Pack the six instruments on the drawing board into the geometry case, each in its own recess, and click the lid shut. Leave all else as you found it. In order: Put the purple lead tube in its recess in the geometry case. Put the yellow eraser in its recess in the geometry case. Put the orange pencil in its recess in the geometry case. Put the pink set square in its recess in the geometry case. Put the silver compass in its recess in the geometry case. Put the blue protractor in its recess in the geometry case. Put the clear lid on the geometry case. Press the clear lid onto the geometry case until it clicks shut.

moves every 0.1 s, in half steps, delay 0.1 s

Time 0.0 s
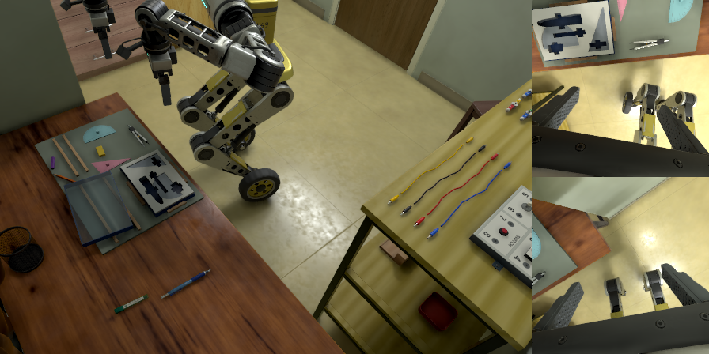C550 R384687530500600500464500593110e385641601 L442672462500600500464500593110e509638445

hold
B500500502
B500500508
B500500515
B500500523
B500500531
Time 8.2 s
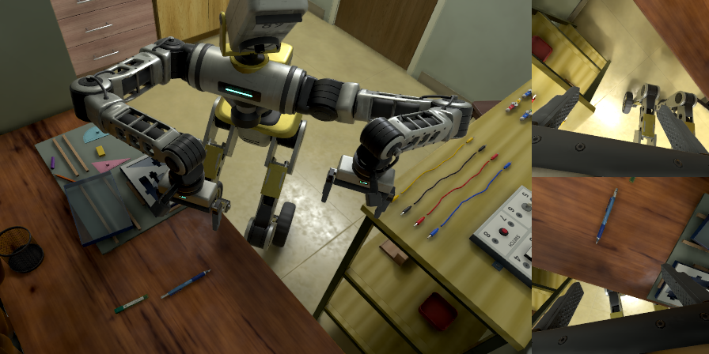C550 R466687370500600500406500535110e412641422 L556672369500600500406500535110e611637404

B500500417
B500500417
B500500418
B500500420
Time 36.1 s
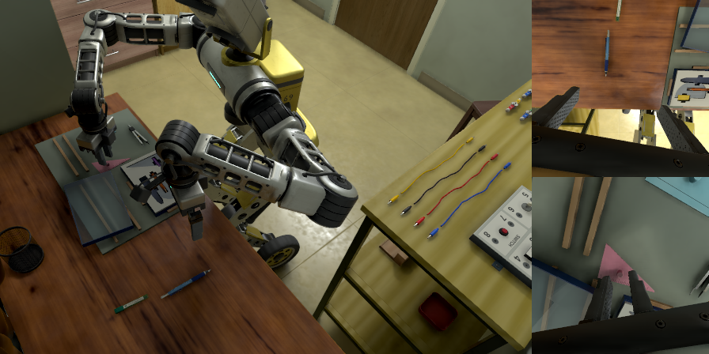C550 R400719436500600500527500596024e392656508 L472672361500600500453500588110e541638353

R500504498
R500510498500498500500
R500518498
R500522500e500506498
R500520500e500504498
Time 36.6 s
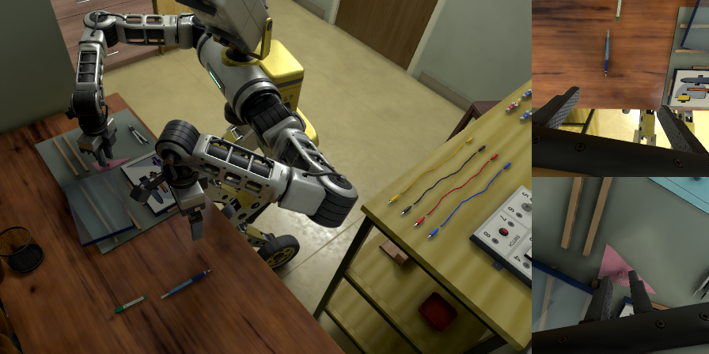C550 R400721436500600500526500597024e393657507 L472672361500600500453500588110e541638353

R500514500e500504500
Re500502500
hold
hold
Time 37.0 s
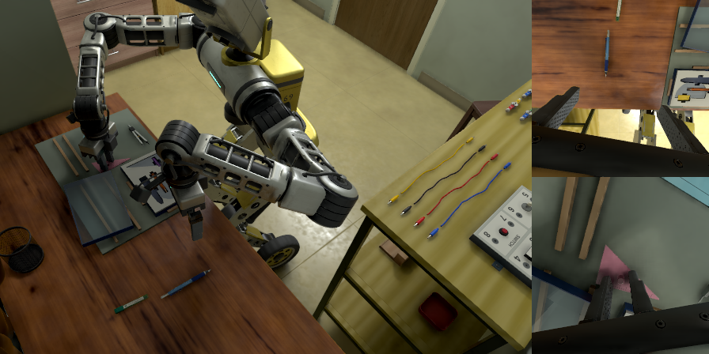C550 R400724436500600500526500597024e393658507 L472672361500600500453500588110e541638353

R500500500500500500482
hold
hold
hold
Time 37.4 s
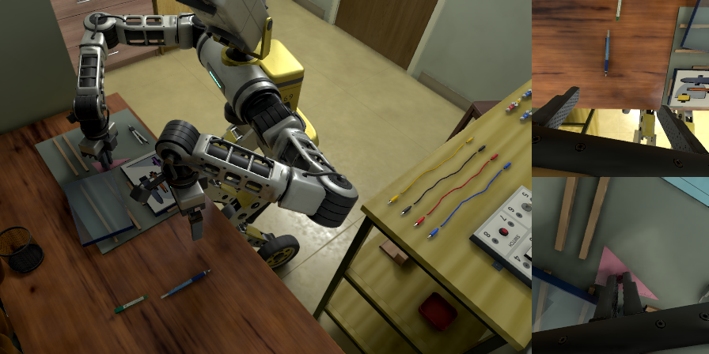C550 R401724436500600500526500597009e393658507 L472672361500600500453500588110e541638353

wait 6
R500490500
R500476500500502500500
R504462500500514500500
R510456501500528500500
R516464501500546500500
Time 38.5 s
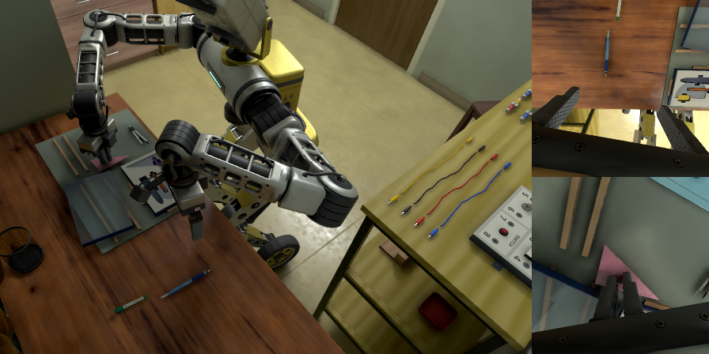C550 R401719436500600500530500595009e393656507 L472672361500600500453500588110e541638353

R520478501500560500500
R522488501500568498500
R524494503500570498500
R524498503500572500500
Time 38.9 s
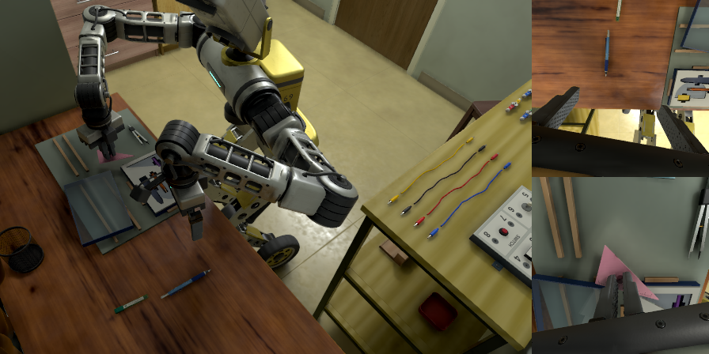C550 R405714436500600500566500576009e393652507 L472672361500600500453500588110e541638353

R524500501500572500500
R524502501500572500500e502490492
R524502503500572500500e502488494
R524500503500572500500
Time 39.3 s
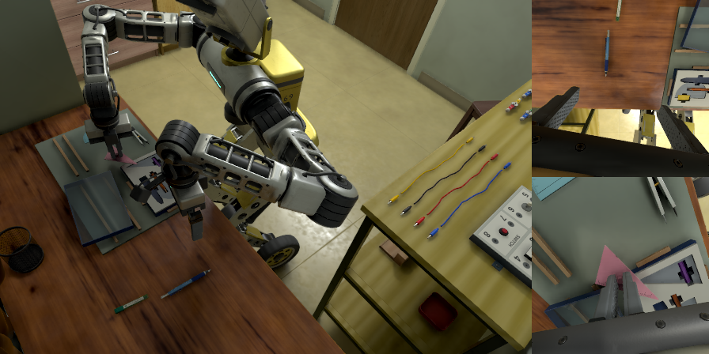C550 R410714437500600500595500532009e393651506 L472672361500600500453500588110e541638353

R524500501500572498500
R524500501500572498500
R524500501500570500500
R524500503500570500500
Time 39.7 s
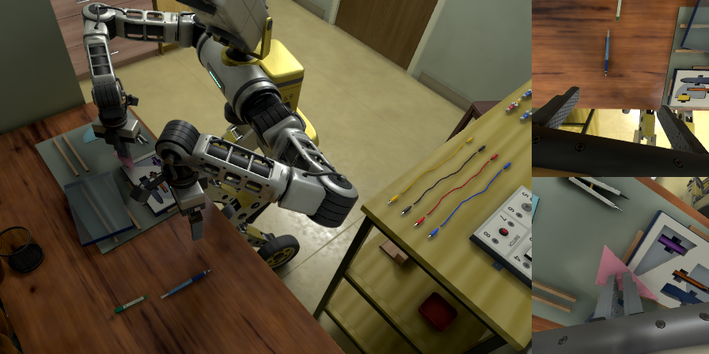C550 R415714437500600500598500479009e393650506 L472672361500600500453500588110e541638353

R524500503500572500500
R522500501500572500500
R522500501500572500500e502488494
R524500501500572500500
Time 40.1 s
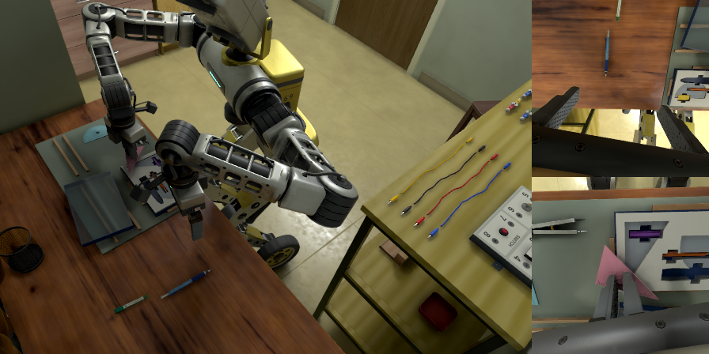C550 R420714438500600500574500433009e394649504 L472672361500600500453500588110e541638353

R524500503500572500500
R524502503500572498500
R522502501500572498500
R524504501500570500500
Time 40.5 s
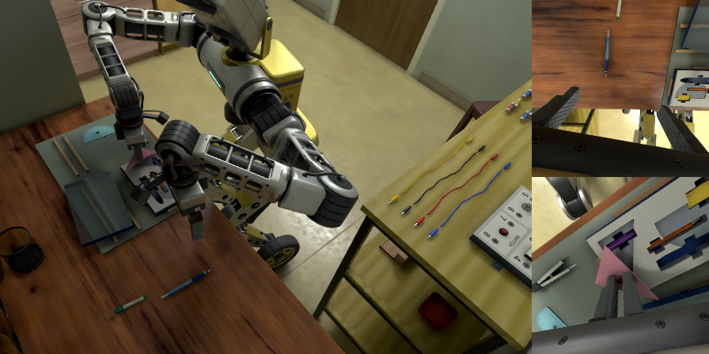C550 R426714438500600500523500403009e394647502 L472672361500600500453500588110e541638353

R522508501500568500500
R520510501500558500500
R516512503500546500500
R510514503500532500500
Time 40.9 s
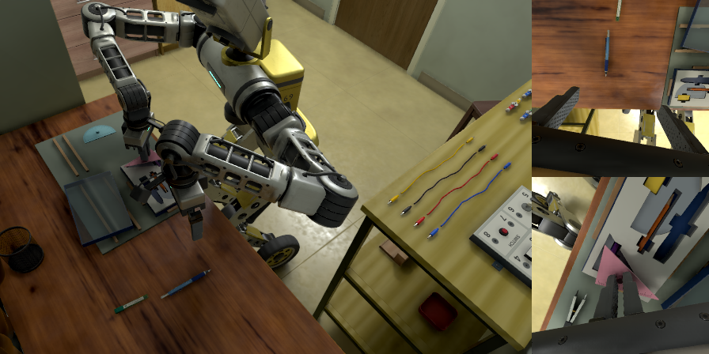C550 R430716438500600500478500402009e395647500 L472672361500600500453500588110e541638353

R506514500500520500500
hold
hold
R500500500
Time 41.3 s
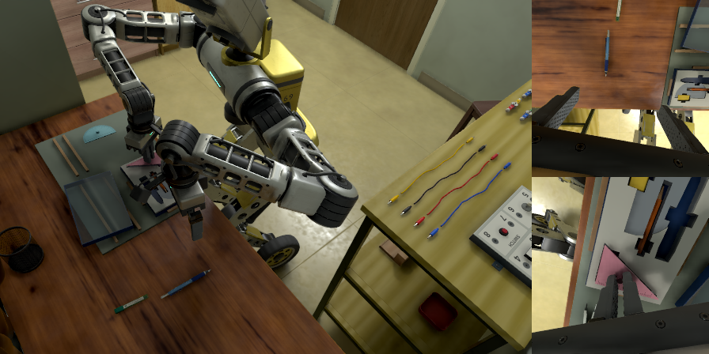C550 R431718439500600500466500406009e395648499 L472672361500600500453500588110e541638353

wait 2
R500504502500502498500
R502508502
R502510502
R500508500e502496496
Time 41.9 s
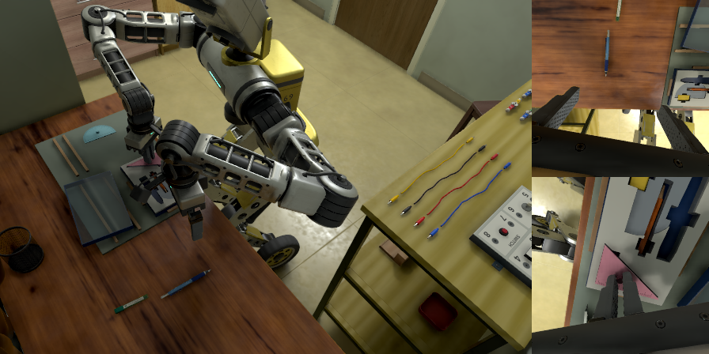C550 R432719439501600500465500406009e395649499 L472672361500600500453500588110e541638353

R500506500
R500504500
hold
hold
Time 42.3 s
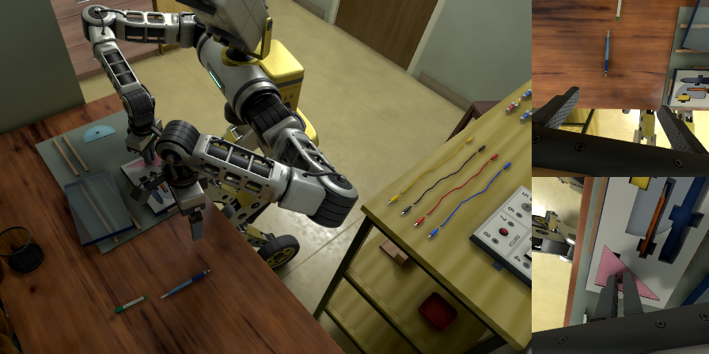C550 R432720439500600500465500406009e395648499 L472672361500600500453500588110e541638353

hold
R500500500500500500511
hold
hold
hold
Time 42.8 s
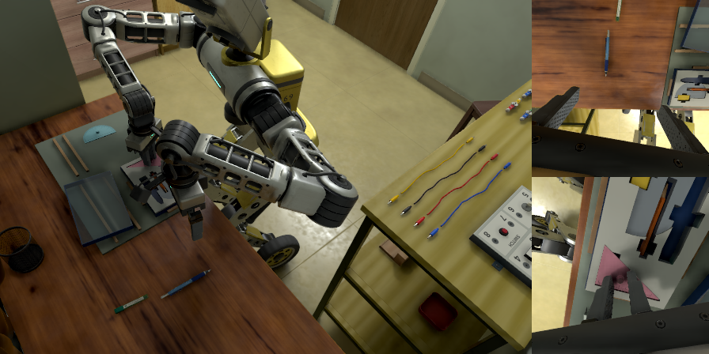C550 R432720439500600500465500406020e395649499 L472672361500600500453500588110e541638353

R498496500
R498486502
R491476516500506500500
R480472535500514500500
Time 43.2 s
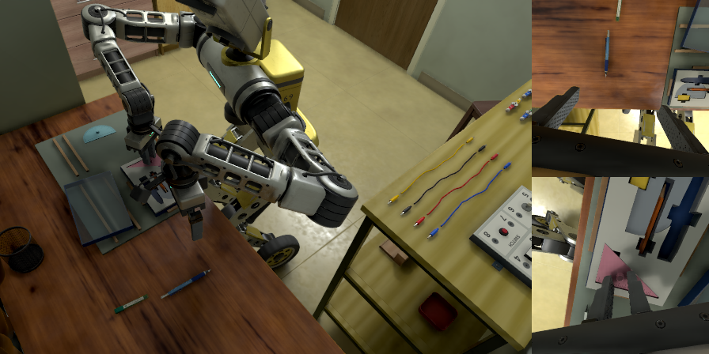C550 R431718439501600500465500406020e395648499 L472672361500600500453500588110e541638353

R465478558500522500500
R453490582500530500500
R445498595502536500509
R442500599502538500500
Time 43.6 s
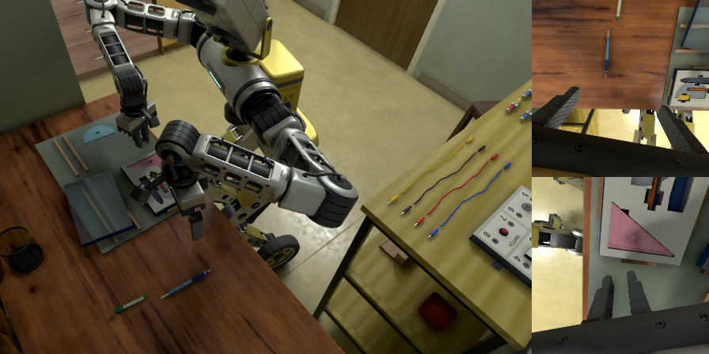C550 R423715454500600499448500414020e393646515 L472672361500600500453500588110e541638353

R447504589500534500500
R458510574500528500500
R471516552502520500500e515506559
R482520529
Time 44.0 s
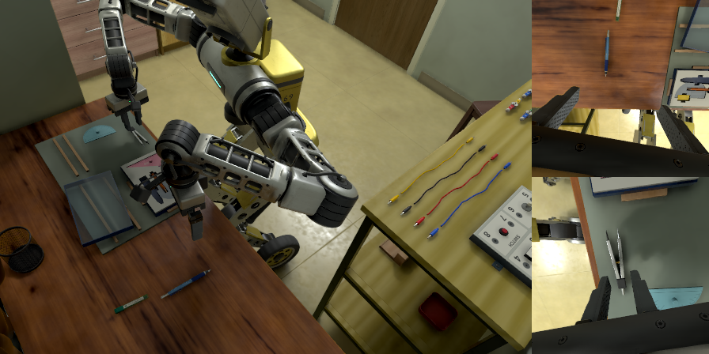C550 R413716471501600499429500429029e395648539 L472672361500600500453500588110e541638353

R491516512502504502500
hold
R502500500500500500500
hold
hold
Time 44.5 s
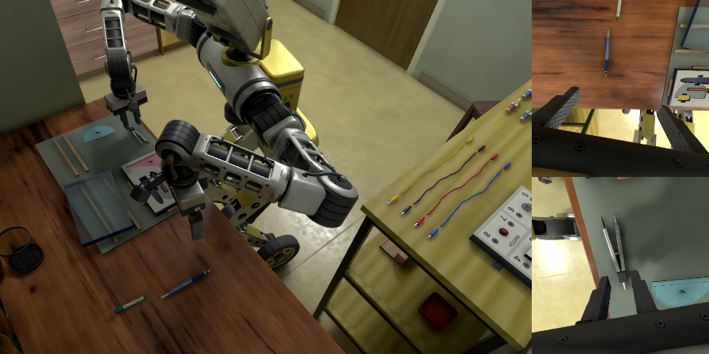C550 R411718474500600500427500431029e396649543 L472672361500600500453500588110e541638353

hold
R498506498
R498512498
R498518498500502500500
R498522500
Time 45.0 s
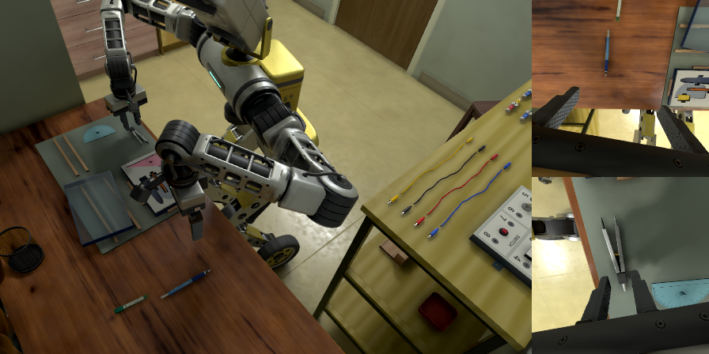C550 R411720474500600500428500431029e396649542 L472672361500600500453500588110e541638353

R498520500
R500514500
hold
R500502500
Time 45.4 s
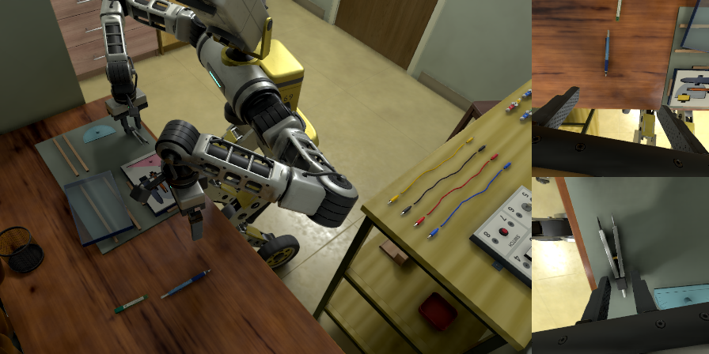C550 R411723473500600500427500432029e396651542 L472672361500600500453500588110e541638353

R500500500500502500480
hold
R500500500500500500500
hold
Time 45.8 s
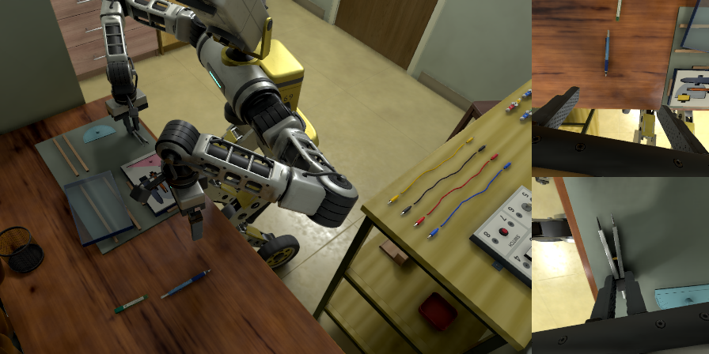C550 R411724473500600500426500432014e396651542 L472672361500600500453500588110e541638353

hold
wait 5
R500490500
R500478498500498500500
R502460492500490500500
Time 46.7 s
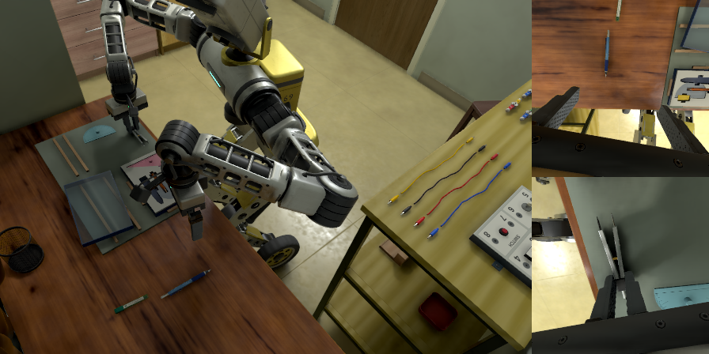C550 R411722473500600500427500432014e396650542 L472672361500600500453500588110e541638353

R507448484500478500500
R514460471500460500500
R520480457500444500500e489484451
R523494449500434500500e487490441
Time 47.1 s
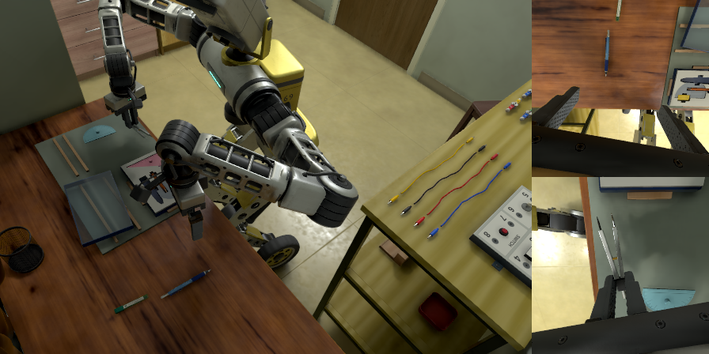C550 R413714469500600500443500418014e395647539 L472672361500600500453500588110e541638353

R525498449500432500500e489494439
R525500449500432500500e491498441
R525500449500430500500e495496438
R525500449500430500500e497500440
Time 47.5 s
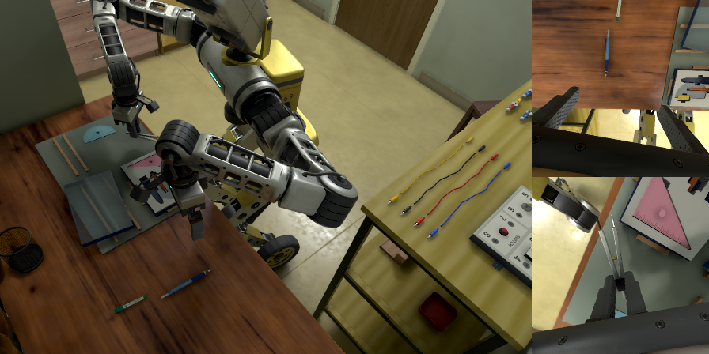C550 R418713458500600500491500400014e393645526 L472672361500600500453500588110e541638353

R523500449498432500500
R523500449498432500500
R523500447500430500500
R525500447500430500500
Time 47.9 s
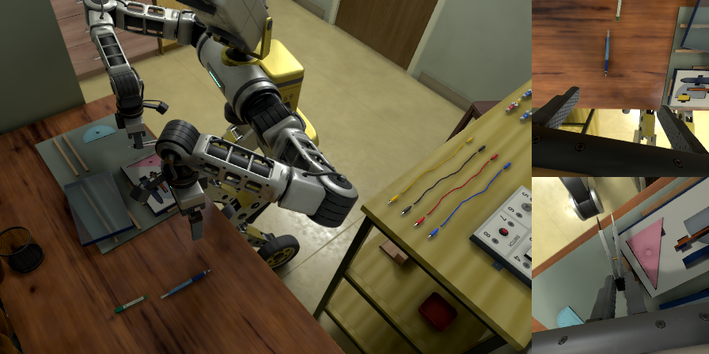C550 R423713447500600500541500409014e393646513 L472672361500600500453500588110e541638353

R525500449500432500500
R523498449500432500500
R523500449500430500500
R523500449498430500500
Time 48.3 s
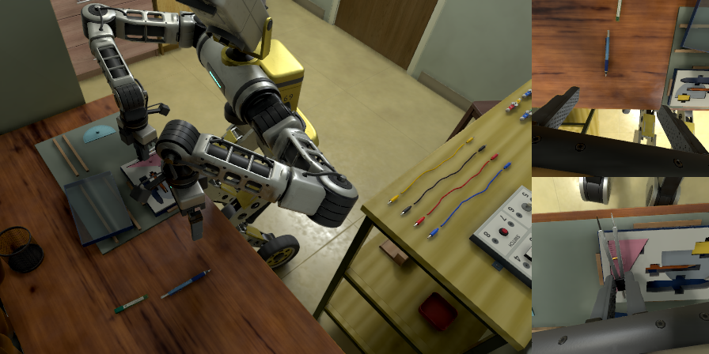C550 R429713436500600501581500441014e395648500 L472672361500600500453500588110e541638353

R523500449498430500500
R525500449500430500500
R525500449500432500500
R523500449498432500500
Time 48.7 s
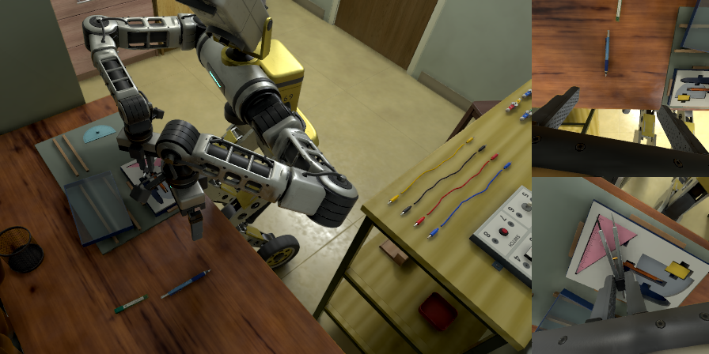C550 R434713425500600501599500489014e399650488 L472672361500600500453500588110e541638353

R523500449498430500500
R523502449500432500500
R523504453500436500500
R520508461500444500500
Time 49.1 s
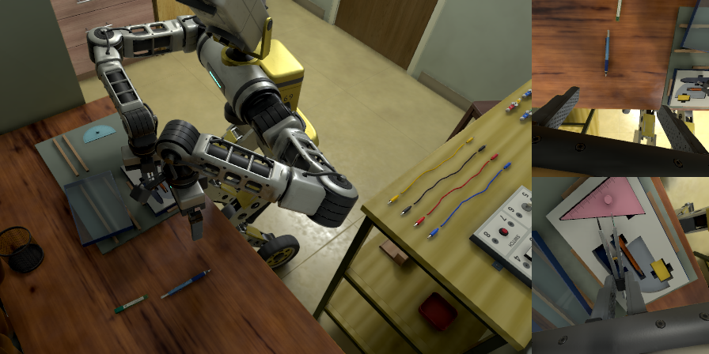C550 R439714414500600500593500538014e404651478 L472672361500600500453500588110e541638353

R516512469500456500500
R509518478500472500500
R505518488498484500500
R500512496
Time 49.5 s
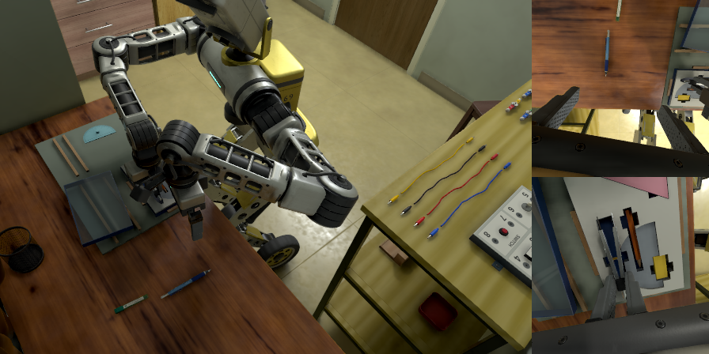C550 R442717408500600500577500563014e409655471 L472672361500600500453500588110e541638353

R500504498500498500500
hold
hold
hold
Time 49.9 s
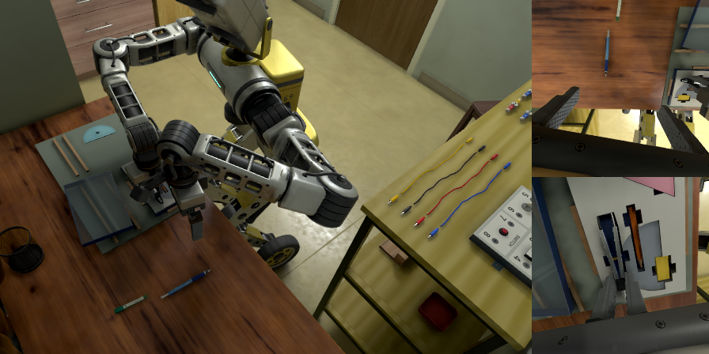C550 R442718407500600500577500564014e409655471 L472672361500600500453500588110e541638353

R500502500
R500506500
R500510500
R500510500
R500508500
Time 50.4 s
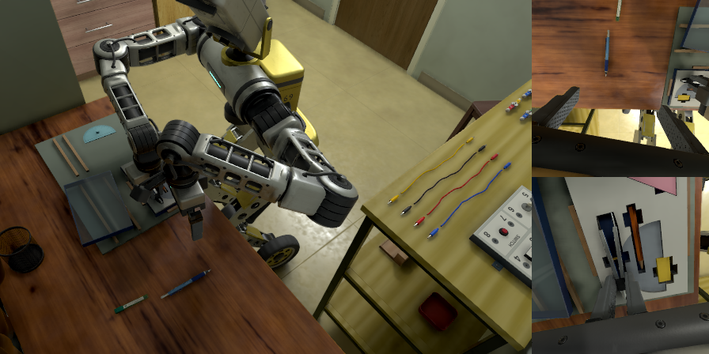C550 R442719407500600500577500564014e409655471 L472672361500600500453500588110e541638353

hold
R500508502
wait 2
R500502502
R500498502
R498496502
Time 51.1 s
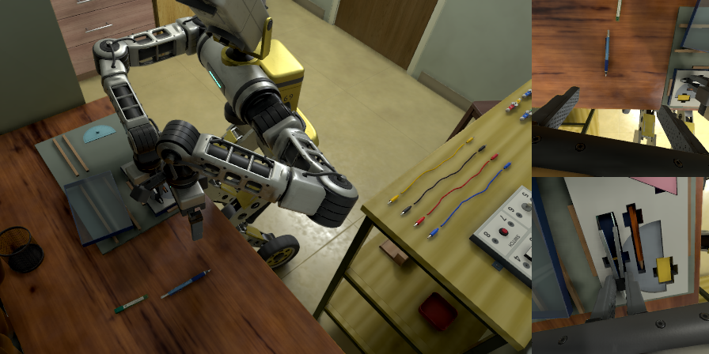C550 R442719407500600500577500564014e409656471 L472672361500600500453500588110e541638353

R498496502
R498502502
R500506500
R500508500
